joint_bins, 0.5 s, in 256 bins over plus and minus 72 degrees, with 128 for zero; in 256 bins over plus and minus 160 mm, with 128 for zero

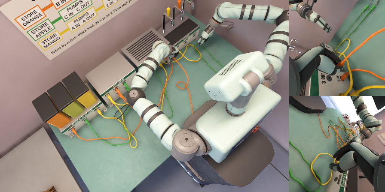R joints 68 94 -60 107 151 -71 -53, 450 -302 148, 12 1 -99, 1 100 1, 19, tips 13 23 104, 18 55 105, 3 56 105. L joints 92 25 -70 79 109 -63 -7, 512 -118 116, 12 -1 -99, 1 100 -1, 9, tips 13 -28 104, 18 -50 105, 3 -51 105. Torso joints 210. Base. Camera 45 362 1104, 36 -17 -92, -64 -76 -10

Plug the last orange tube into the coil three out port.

128 128 128 128 128 128 128 63 128 128 128 128 128 128 128 128 128 127 125 131 118 134 125 120 0 128 128 128 128 128 128 128 128 128 128 128 128 128
